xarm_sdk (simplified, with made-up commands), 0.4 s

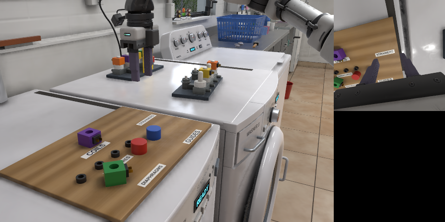R 749 69 127, -1 -1 -100, 0 -100 1, 52. Base. Camera 342 712 317, 43 -83 -36, -89 -46 0
arm.set_servo_cartesian([748.9, 69.4, 127.0, 179.5, 0.6, 0.2])
arm.set_gripper_position(401)
base.move(0.0, 0.0, 0.0)

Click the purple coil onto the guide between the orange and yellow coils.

arm.set_servo_cartesian([759.2, 174.2, 125.0, 179.6, 0.4, -1.4])
base.move(-0.1, 0.0, 0.0)
